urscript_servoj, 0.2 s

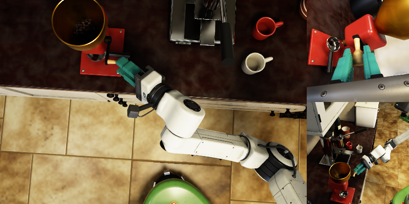R joints -49 40 -65 104 5 -55 145, 323 695 1089, -13 94 -33, 33 35 88, 23. Torso joints 479. Camera 280 518 1891, 5 6 -100, 75 -66 0
servoj([-0.8529, 0.6999, -1.1264, 1.8115, 0.0856, -0.9535, 2.5369])
rq_move(192)
set_torso([0.479])

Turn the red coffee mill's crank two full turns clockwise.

servoj([-0.8638, 0.7719, -1.0958, 1.7803, 0.1238, -0.9463, 2.5355])
rq_move(255)
